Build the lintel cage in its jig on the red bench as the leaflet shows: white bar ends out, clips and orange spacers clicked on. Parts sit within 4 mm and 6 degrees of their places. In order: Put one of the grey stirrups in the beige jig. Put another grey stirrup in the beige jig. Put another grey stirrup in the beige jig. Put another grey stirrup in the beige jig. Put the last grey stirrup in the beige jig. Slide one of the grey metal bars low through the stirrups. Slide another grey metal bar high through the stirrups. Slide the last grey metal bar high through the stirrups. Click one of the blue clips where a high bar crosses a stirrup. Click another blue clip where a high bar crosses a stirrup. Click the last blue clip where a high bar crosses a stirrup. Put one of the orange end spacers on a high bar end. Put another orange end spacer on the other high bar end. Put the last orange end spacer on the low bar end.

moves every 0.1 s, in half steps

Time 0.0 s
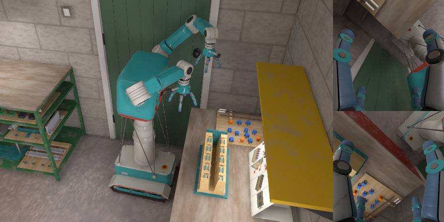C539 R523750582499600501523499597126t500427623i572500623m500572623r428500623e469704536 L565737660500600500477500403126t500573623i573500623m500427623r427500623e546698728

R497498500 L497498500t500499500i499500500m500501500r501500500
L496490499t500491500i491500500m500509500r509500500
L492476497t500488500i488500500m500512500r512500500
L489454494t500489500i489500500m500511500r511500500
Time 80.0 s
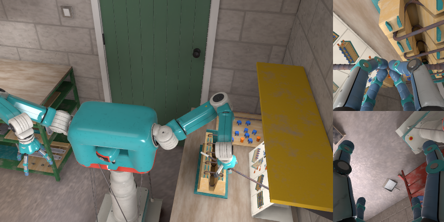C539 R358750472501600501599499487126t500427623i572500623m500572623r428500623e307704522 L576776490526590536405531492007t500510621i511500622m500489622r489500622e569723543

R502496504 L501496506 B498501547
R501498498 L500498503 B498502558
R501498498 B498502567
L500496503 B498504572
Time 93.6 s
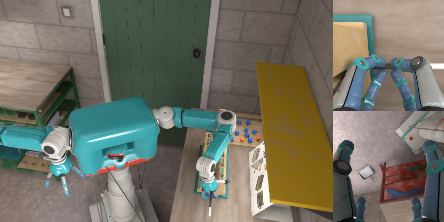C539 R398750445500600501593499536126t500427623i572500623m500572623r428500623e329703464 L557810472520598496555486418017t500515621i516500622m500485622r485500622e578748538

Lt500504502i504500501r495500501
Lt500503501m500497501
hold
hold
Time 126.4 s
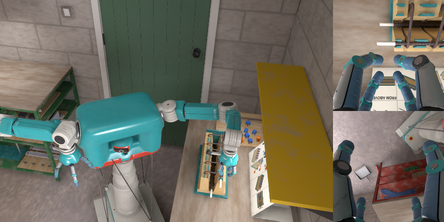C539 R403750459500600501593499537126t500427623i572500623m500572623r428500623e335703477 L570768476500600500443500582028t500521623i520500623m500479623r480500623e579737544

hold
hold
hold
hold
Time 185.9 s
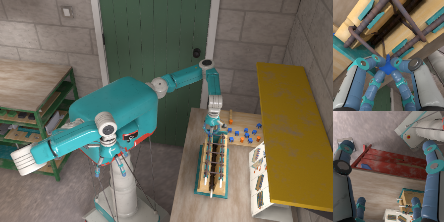C539 R447730450500600501568499573126t500427623i572500623m500572623r428500623e382698427 L564784557500600499485499401017t500514623i515500623m500484623r485500623e560726630

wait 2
Li486500492m500515492
Lt500488494i484500491m500517491r518500490
Lt500490495i487500493m500514493r515500493
L497504500t500497498i495500498m500505498r505500498
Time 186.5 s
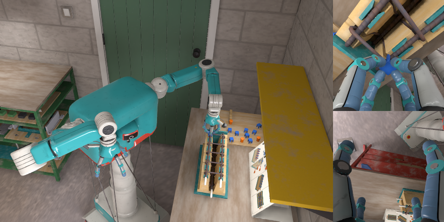C539 R447730450500600501568499573126t500427623i572500623m500572623r428500623e382698427 L564783557500600499485499401017t500514623i515500623m500484623r485500623e560725630

L497510500t500501500i501500500m500499500r499500500
L499508502t500502500i502500500m500498500r498500500
L500498500t500503500i503500500m500497500r497500500
L500480500t500504500i504500500m500496500r496500500
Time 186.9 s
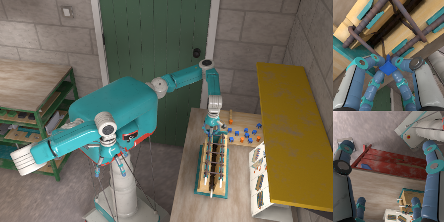C539 R446730450500600501568499573126t500427623i572500623m500572623r428500623e382698427 L564784557500600499485499401022t500517623i517500623m500481623r482500624e560726630

L503462502t500508500i507500500m500493500r493500500
L511460511t500506500m500496500r495500500
L524468521501502498500i504500500
L546482536501506496500
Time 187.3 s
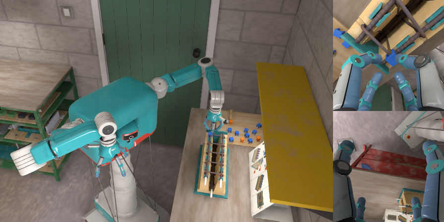C539 R446730450500600501568499573126t500427623i572500623m500572623r428500623e382698427 L567777559501600499484499401034t500524623i523500623m500476623r477500624e559723632

L563498549499508494500
L574506558499510494500r500500499
L580512560501510496500
L583518559501510498500
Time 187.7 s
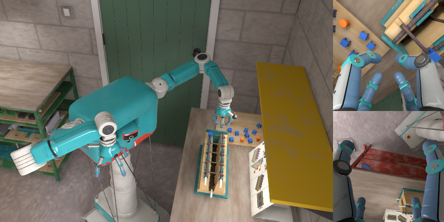C539 R446730450500600501568499573126t500427623i572500623m500572623r428500623e382698427 L583779571504600499477500403034t500524623i524500623m500476623r477500623e554721639

L583522559502510501500
L582526558500510503500
L583530556502512504500
L582532554502512504500
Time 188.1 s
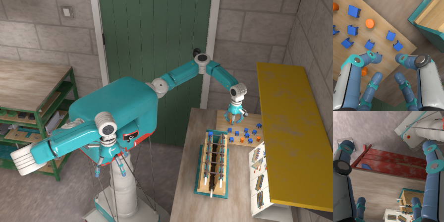C539 R446730450500600501568499573126t500427623i572500623m500572623r428500623e382698427 L601785584501600500470500405034t500524623i524500623m500476623r477500623e555723639

L583530549500510503500e516520479
L582530548500508500500
L578530543501508498500
L561540535501508498500
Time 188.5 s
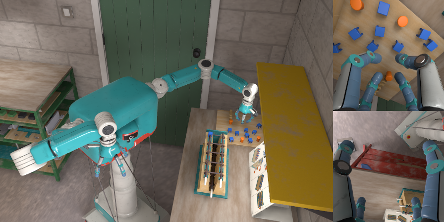C539 R446730450500600501568499573126t500427623i572500623m500572623r428500623e382698427 L620792594499600500463500407034t500524623i524500623m500476623r477500623e559729633

L540544523
L519536512501502498500
L505526504
L502512501
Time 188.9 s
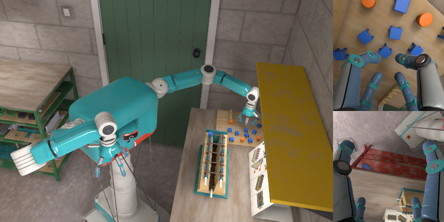C539 R447730450500600501568499573126t500427623i572500623m500572623r428500623e382698427 L625801597500600500461500408034t500524623i524500623m500476623r477500623e562735629

hold
hold
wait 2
L502508501
L504522501500502500500
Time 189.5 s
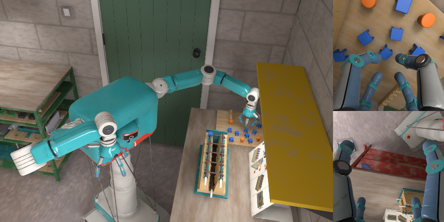C539 R447730450500600501568499573126t500427623i572500623m500572623r428500623e382698427 L626802597500600501461501408034t500524623i524500623m500476623r477500623e562735629

L507536501
L507542501498502499500
L503536502
L500526500
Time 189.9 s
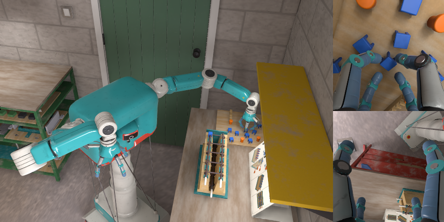C539 R447730450500600501568499573126t500427623i572500623m500572623r428500623e382698427 L627811597500600500460500409034t500524623i524500623m500476623r477500623e563740627

L499512502
hold
hold
hold
Lt500494500i495500500m500505500r504500500
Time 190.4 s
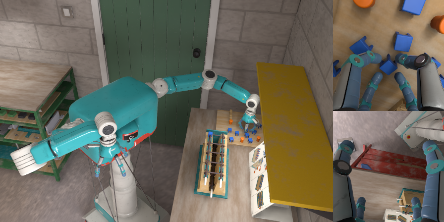C539 R447730450500600501568499573126t500427623i572500623m500572623r428500623e382698427 L627813597500600500460500408034t500524623i524500623m500477623r477500623e563741627

hold
Lt500494500i495500500m500505500r504500500
Lt500494500i495500500m500505500r504500500
Lt500494500i495500500m500505500r504500500
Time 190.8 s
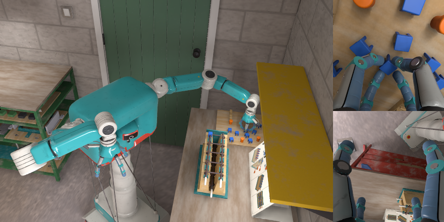C539 R447730450500600501568499573126t500427623i572500623m500572623r428500623e382698427 L627813597500600500460500408020t500516624i518500623m500482623r481500623e563741627

Lt500494500i495500500m500505500r504500500
Lt500500499i495500500m500501499r505500500
Lt500497498i498500499m500503498r501500499
Lt500491496i491500495m500511495r508500496
Lt500486493i484500491m500518491r515500492
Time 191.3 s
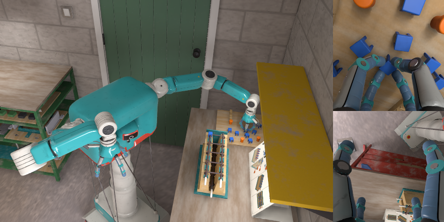C539 R447730450500600501568499573126t500427623i572500623m500572623r428500623e382698427 L627813597500600500460500408018t500514624i516500623m500483623r483500623e563741627

Lt500484491i480500488m500522488r519500489
Lt500485492
Li481500489r518500490
L498494499
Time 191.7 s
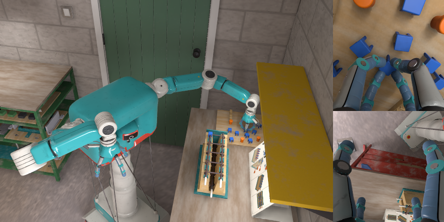C539 R447730450500600501568499573126t500427623i572500623m500572623r428500623e382698427 L627813597500600500460500408016t500513623i515500623m500483623r485500622e563741627

L498486499
L499478502
L494464501500504500500
L486442495500508500500
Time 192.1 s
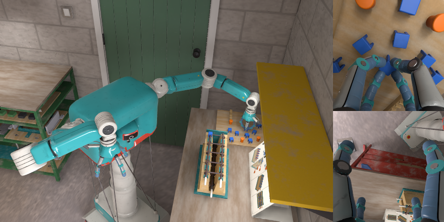C539 R447730450500600501568499573126t500427623i572500623m500572623r428500623e382698427 L627808597500600500459500409016t500513623i515500623m500483623r485500622e562739628

L474432485500518497500
L457432477498528496500
L447438474496534495500
L446440471496536495500
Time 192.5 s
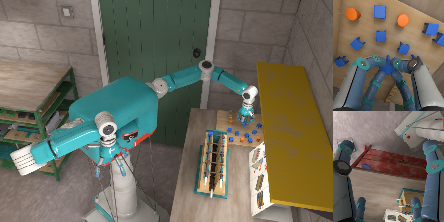C539 R447730450500600501568499573126t500427623i572500623m500572623r428500623e382698427 L618794592504600499442501419016t500513623i515500623m500483623r485500622e558729635

L445440470498536493500
L445440470498536493500
L448440470498534496500
L449440471498534496500
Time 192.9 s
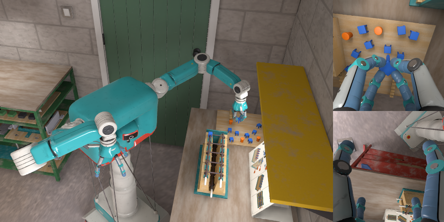C539 R446730450500600501568499573126t500427623i572500623m500572623r428500623e382698427 L606781585508600496422504437016t500513623i515500623m500483623r485500622e553721641

L453440466498536499500
L458440460503536502500
L467444454506536505500
L474446449507534508500
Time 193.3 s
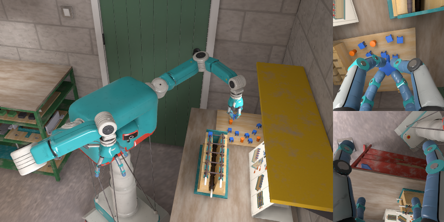C539 R446730450500600501568499573126t500427623i572500623m500572623r428500623e382698427 L597769577507600495408504461016t500513623i515500623m500483623r485500622e554719639

L475458448508534509500
L474476449508534506500
L469498448506536505500
L464522452502536504500e517508468
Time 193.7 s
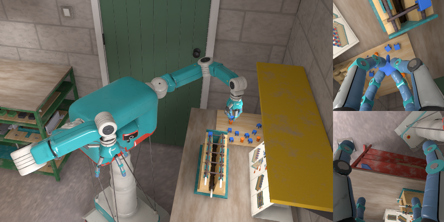C539 R447730450500600501568499573126t500427623i572500623m500572623r428500623e382698427 L591763565501600500401501488016t500513623i515500623m500483623r485500622e560723630

L460540457500534503500e513512477
L458548460500534500500
L465546467498530499500
L476532476497520500500
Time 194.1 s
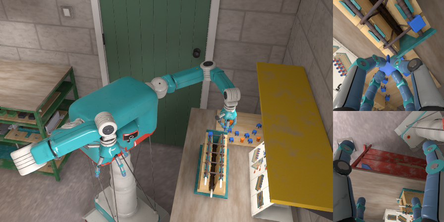C539 R447730450500600501568499573126t500427623i572500623m500572623r428500623e382698427 L583774556501600500401500513016t500513623i515500623m500483623r485500622e562726625

L485514486499510502500
hold
L499500502
L499498502
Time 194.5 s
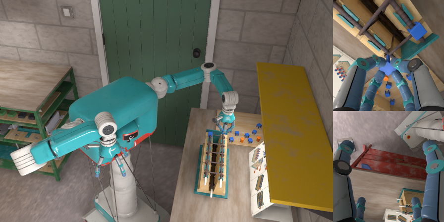C539 R447730450500600501568499573126t500427623i572500623m500572623r428500623e382698427 L581776554500600500402500517016t500513623i515500623m500483623r485500622e563727624

hold
L499502502
L499510502
L499520502
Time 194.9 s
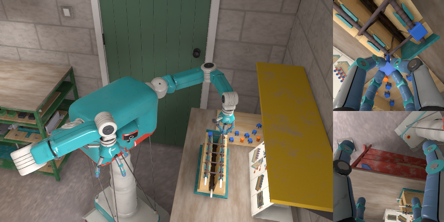C539 R447730450500600501568499573126t500427623i572500623m500572623r428500623e382698427 L581777554500600500402500517016t500513623i515500623m500483623r485500622e563728625

L499530502500502500500
L497532500
L497526500
L499514502
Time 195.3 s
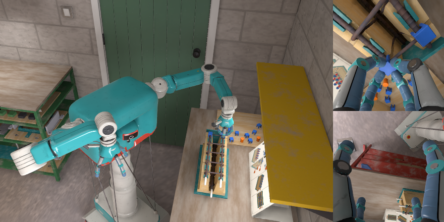C539 R447730450500600501568499573126t500427623i572500623m500572623r428500623e382698427 L581784554500600500402500518016t500513623i515500623m500483623r485500622e563730625

hold
L499500502t500493497i490499496m500511495r509499496
Lt500501500i500500501m500501500r501500500
Lt500502500i501500500m500499500r499500500
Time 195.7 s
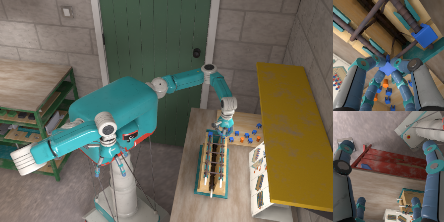C539 R447730450500600501568499573126t500427623i572500623m500572623r428500623e382698427 L581784554500600500402500518018t500514624i515500623m500483623r484500623e563730625

Lt500503500i502500500m500497500r497500500
Lt500503499i503500499m500497499r497500499
Lt500508500i506500500m500494500r494500500
Lt500509500m500496500
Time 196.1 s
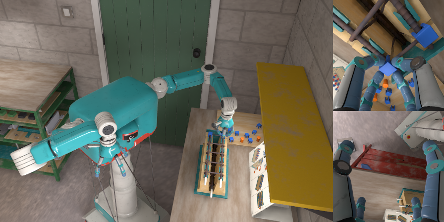C539 R447730450500600501568499573126t500427623i572500623m500572623r428500623e382698427 L581785554500600500402500518025t500517622i519500623m500479623r480500622e563731625

Lt500508501m500498500r498500501
Lt500506501
Lm500501500
L499492502
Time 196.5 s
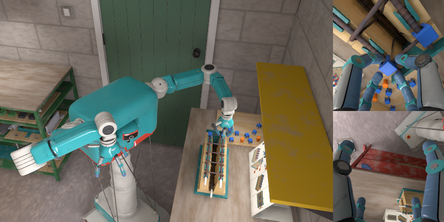C539 R447730450500600501568499573126t500427623i572500623m500572623r428500623e382698427 L581785554500600500402500518033t500524623i522500623m500477623r478500623e563731625

L499482502
L499480502498500499500t500492500i495500500m500508500r505500500
L499488502t500488500m500505500
L500494500t500488500i494500500m500506500r505500500
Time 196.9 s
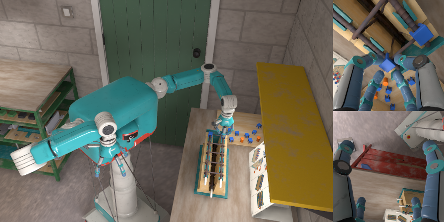C539 R447730450500600501568499573126t500427623i572500623m500572623r428500623e382698427 L581782554500600499402500518024t500519623i519500623m500482623r481500623e563730625

Lt500494500i494500500m500506500r505500500
Lt500497500i494500500r505500500
Lt500496498i494500497m500506497r506500497
L499500502t500497500i496500500m500504500r504500500
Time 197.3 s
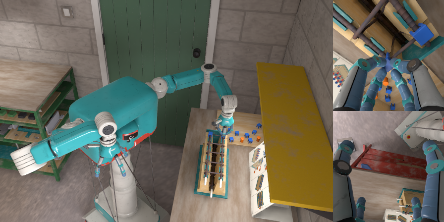C539 R447730450500600501568499573126t500427623i572500623m500572623r428500623e382698427 L581782554500600499402500518011t500512623i513500623m500488623r487500623e563730625

L499508502t500497498i495500498m500505498r504500498
L499516502t500494496i490500495m500510495r510500495
L499522502t500499500i499500500m500501500r501500500
L498522503t500496499i495500498m500506498r505500498
